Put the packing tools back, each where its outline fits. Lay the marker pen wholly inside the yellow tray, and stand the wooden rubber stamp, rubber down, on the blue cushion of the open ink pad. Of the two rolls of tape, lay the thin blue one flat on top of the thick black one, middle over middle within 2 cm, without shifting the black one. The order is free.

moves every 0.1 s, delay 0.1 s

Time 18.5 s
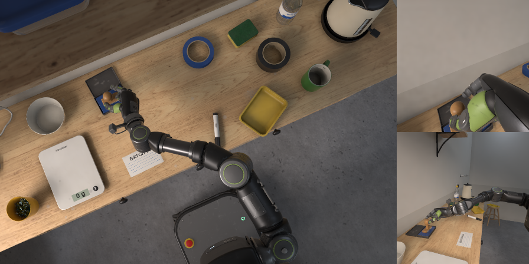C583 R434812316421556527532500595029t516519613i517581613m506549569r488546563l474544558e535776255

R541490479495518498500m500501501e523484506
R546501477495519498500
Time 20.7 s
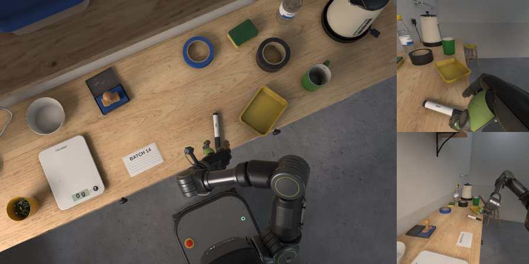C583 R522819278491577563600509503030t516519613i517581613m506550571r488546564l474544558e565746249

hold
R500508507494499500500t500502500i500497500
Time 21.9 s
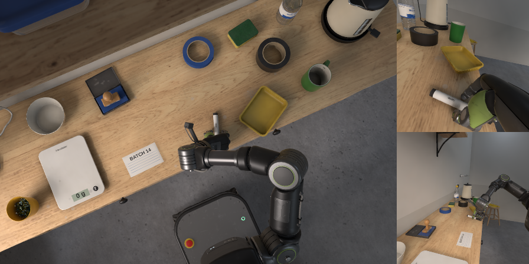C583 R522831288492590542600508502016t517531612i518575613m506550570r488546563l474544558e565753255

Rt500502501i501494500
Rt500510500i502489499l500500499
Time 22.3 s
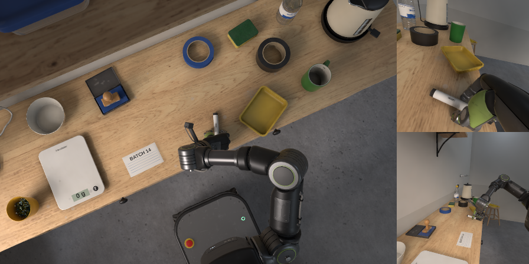C583 R522832288491590542600508502013t517530614i519569613m506550571r488546564l474544559e565753255

Rt500509498i500495499m500500497r500500497l500500498
hold
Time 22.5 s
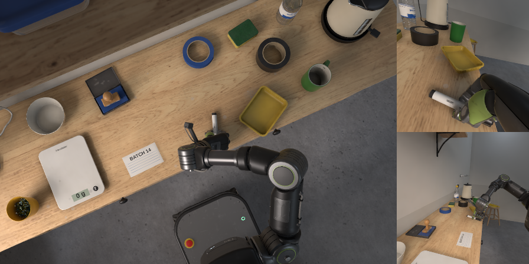C583 R522831288491590542600509502007t517533614i519564612m506550571r488546564l474544558e565753255

Rt500509498i501494499l501500498
Rt500509498m500500497r500500498l501500498
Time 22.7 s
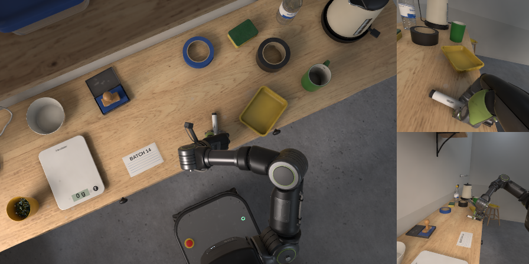C583 R522832288491590542600509502006t517534614i519563612m506550569r488546562l474544556e565753255

Rr500500498
Rm500500497r500500498l500500498
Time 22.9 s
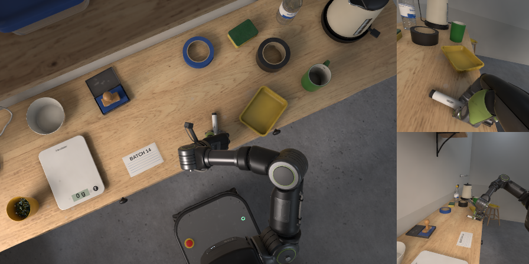C583 R522832288491590542600509502006t517534614i519563612m506550567r488546561l475544555e565753255

R500497499r500500498
R500491499
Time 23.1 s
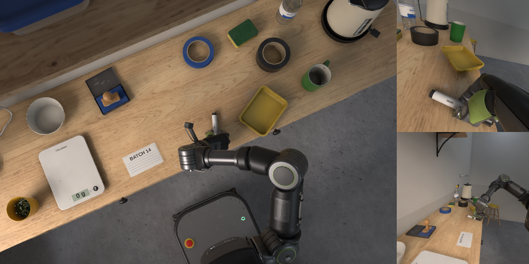C583 R522831288491590542600509502006t517534614i519563612m506550566r488546560l475544554e565753255

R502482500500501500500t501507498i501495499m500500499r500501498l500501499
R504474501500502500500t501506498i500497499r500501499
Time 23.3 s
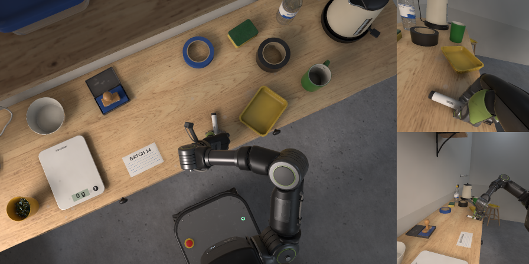C583 R522831288491590542600509502005t516535614i519563612m506550565r488546559l475544554e566753254

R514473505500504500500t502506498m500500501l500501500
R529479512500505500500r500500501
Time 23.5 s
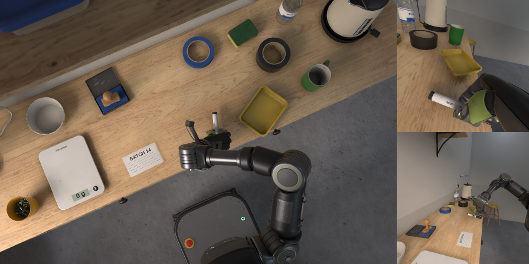C583 R523827288491590542600509501005t516535614i520563612m506550564r488547558l475544553e568751253

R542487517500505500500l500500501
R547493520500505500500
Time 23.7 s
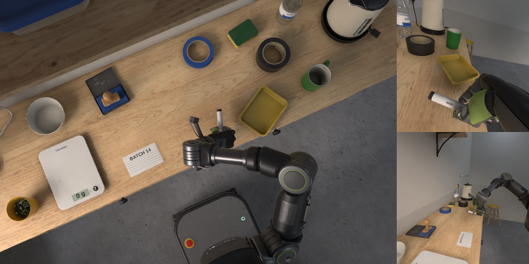C583 R528821291493590542600509498006t516534614i519562612m506550565r488547558l475545553e573750252

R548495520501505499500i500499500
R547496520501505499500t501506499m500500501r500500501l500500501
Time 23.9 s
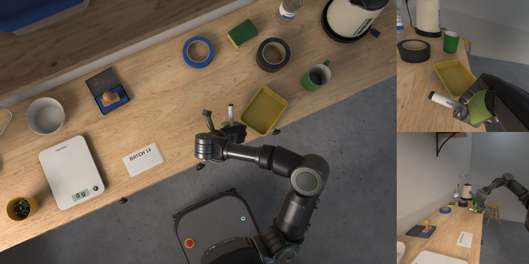C583 R538820295494590542599509495006t516534614i519562612m506550565r488547559l475545554e581750250

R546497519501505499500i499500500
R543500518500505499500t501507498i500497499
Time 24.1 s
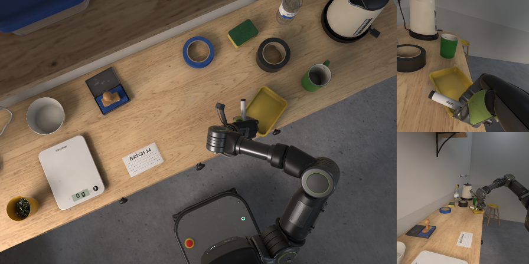C583 R548819299495590543599509491006t516534614i519563612m506550566r488547559l475545554e588752249

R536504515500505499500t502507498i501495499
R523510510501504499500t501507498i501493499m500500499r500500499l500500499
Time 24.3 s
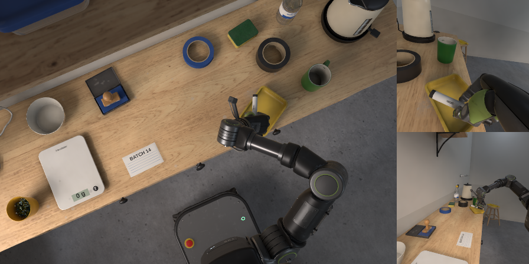C583 R556819303497590543599509488005t516535614i519564612m506550566r488547559l474545554e593754247

R511510505m500500498r500500498
Rt501505499i501494499
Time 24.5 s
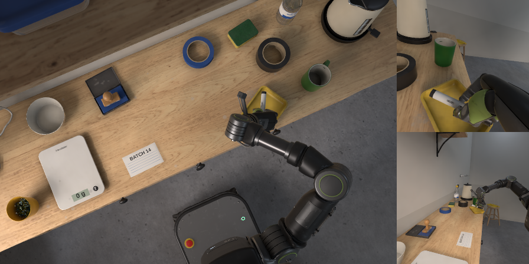C583 R562821305498590543598509485005t517536614i519564613m506550566r488547559l474545554e596755246

Ri500497499
Rm500500501r500500501
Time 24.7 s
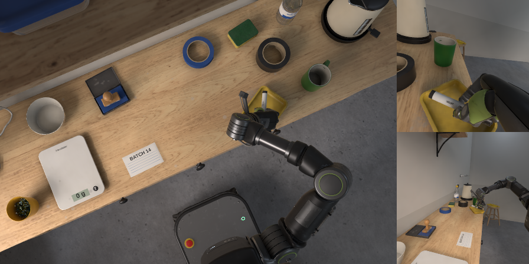C583 R563822306499590543598509485005t516535614i519562612m506550565r488547558l474545554e596756247

hold
R500500499
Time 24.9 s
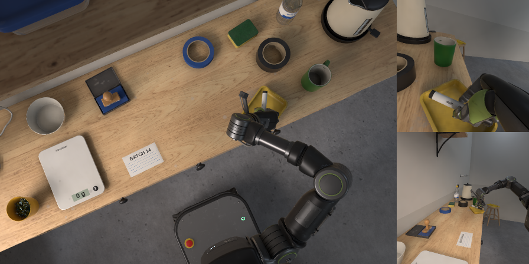C583 R563822306499590543598508485006t516534614i519562612m506550564r488547558l474545553e596756247

R501506500i500499500l500500501
R503512500t501506498i500501500m500500501r500500501
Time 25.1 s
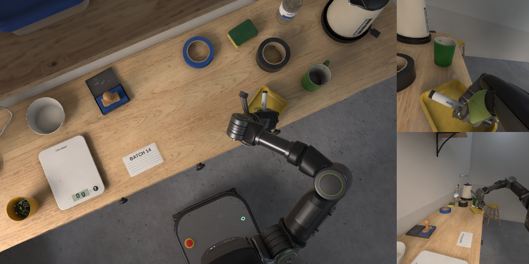C583 R563822306499590543598508485006t516534614i519562612m506550565r488547559l474545553e596756247

R502514500t501505498l500499502
R501513499t501506498i500498499m500500502r500499502
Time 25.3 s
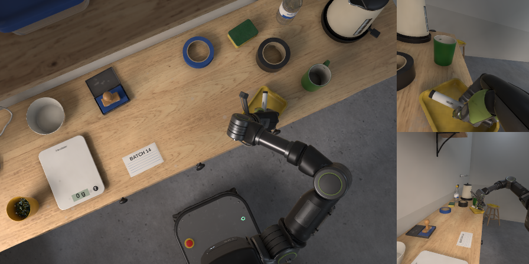C583 R564825306499590543598508485006t516534614i519563612m506550566r488547559l474545554e596757247

R500511499i500496499m500500501r500500501
R499510499t501507498r500500499l500500499
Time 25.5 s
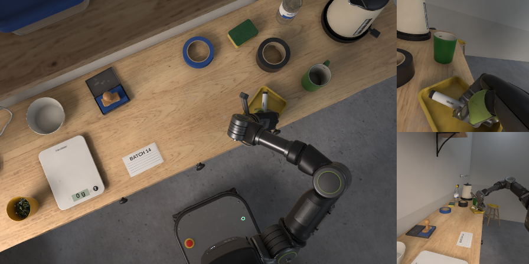C583 R564828306499590543598508485006t516534614i519563612m506550567r488547560l474544555e596757248

R499506499i500498499m500500499
hold
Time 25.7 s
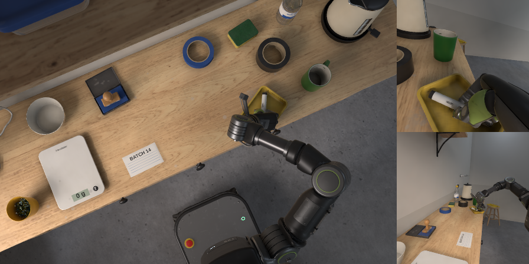C583 R564830306499590543598508485006t516534614i519562612m506550567r488547560l474544555e595758248

hold
Rt501504499i500499500
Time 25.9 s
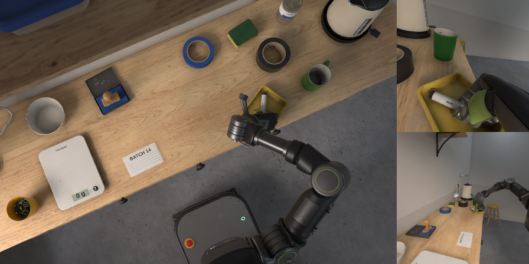C583 R564830306499590544598508485006t516534614i519562612m506550567r488547559l474544554e595758248

Rt499500500i500501500m500500501
Rt500499500
Rt500498500i500502500
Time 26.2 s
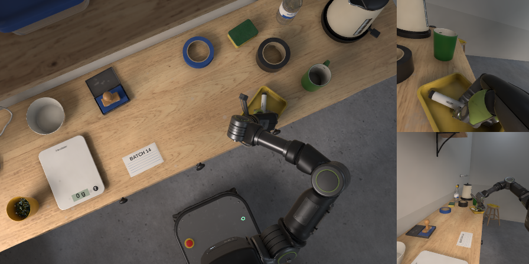C583 R564830306499590544598508485006t516533614i519562612m506550566r488547559l474544554e595758248

Rt500498500i499503501
Rt500498500i499505501
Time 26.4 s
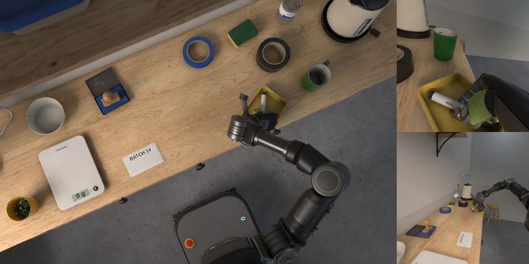C583 R564830306499590544598508485007t516532614i520561612m506550567r488547559l474544554e595758248

Rt500493499i498513501m500500501r500500502l500500501
Rt500489499i498512501m500500502r500499502
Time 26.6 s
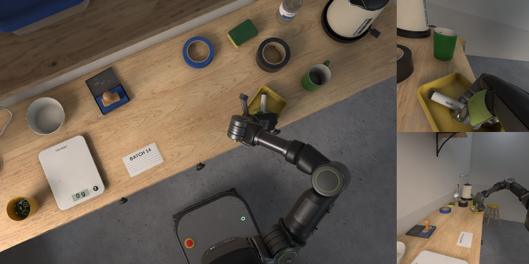C583 R564830306499590544598508485010t516531614i519564612m506550567r488547559l474544554e595758248

Rt500490499i499508500m500500503r500500503l500500503
Rt500497500r500500503
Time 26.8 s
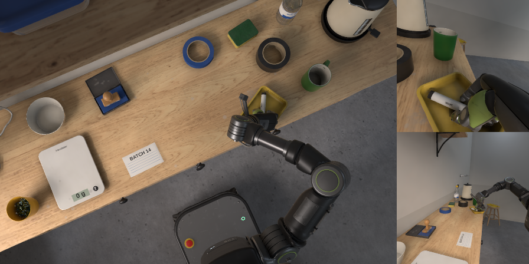C583 R564831306499590543598508485015t516528614i518569613m506550568r488547560l474544555e595758248

Rt500503500i500503500
R500500500l500500501
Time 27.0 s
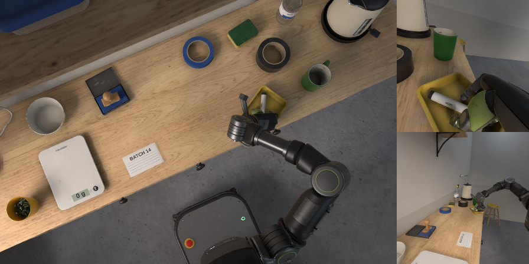C583 R564830306499590544598508485024t516521613i518573613m506550570r488546562l474544557e595758248

Ri500503500
Rt500502500i499502500
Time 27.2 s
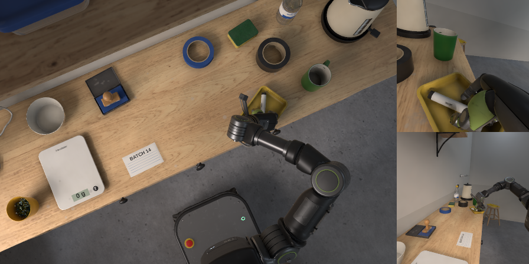C583 R564830306499590543598508485021t516524613i518574613m506550570r488546563l474544557e595758248

hold
Ri499502500
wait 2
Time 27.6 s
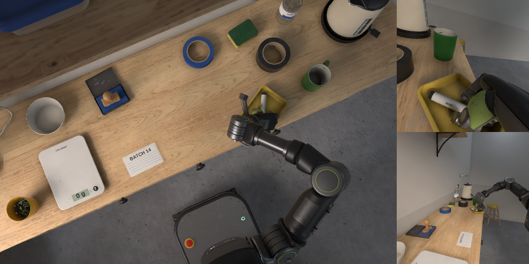C583 R564830306499590543598508485020t517526613i518575613m506550570r488546563l474544558e595758248

R499495499502500500500
R499487499505501500500
R499476499509501499500i500499500
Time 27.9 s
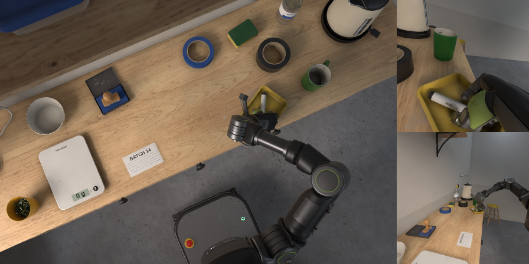C583 R564830306499590544598508485020t517526613i517575613m506550570r488546563l474544558e595758248

R499468498513501498500
R499472498512501498500
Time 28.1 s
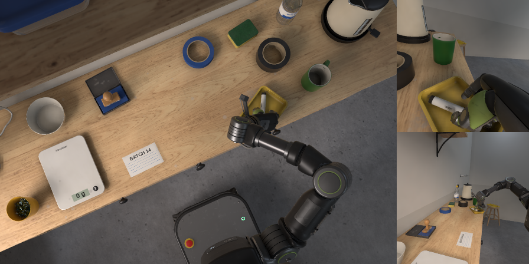C583 R564826306500587549598509484020t517526613i517576613m506550570r488546563l474544558e596757247

hold
R499496499
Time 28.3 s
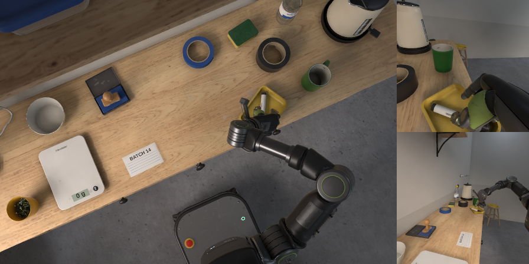C583 R564819306501582557598509485020t517526613i518575613m506550570r488546563l474544558e598755245

hold
hold
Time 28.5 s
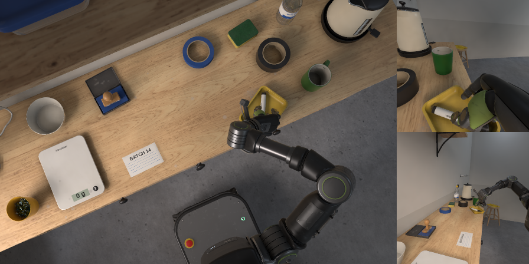C583 R564819306502582558598509484020t517526613i518575613m506550570r488546563l474544558e598755245

hold
Rt500497501i501504500m500500504
Rt499489502i502512500m499502519
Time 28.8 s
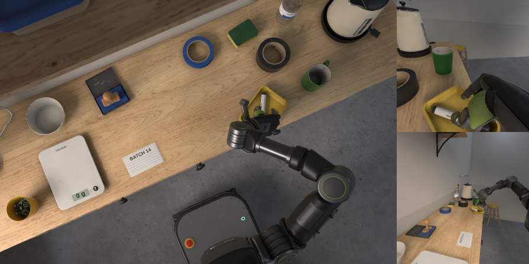C583 R564819306502582558598509484020t517526613i518575613m506550570r488546563l474544558e598755245

Rt500479501i504520498m498521537
Rt500476499i506520497m500541539
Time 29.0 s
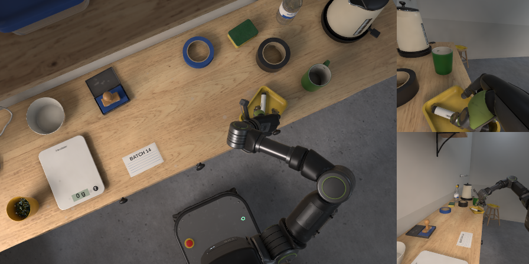C583 R564819306502582558598509484022t516524614i518576613m506550573r488546563l474544558e598755245

Ri505515497m501545525
Rt500489499i504508498m502535508
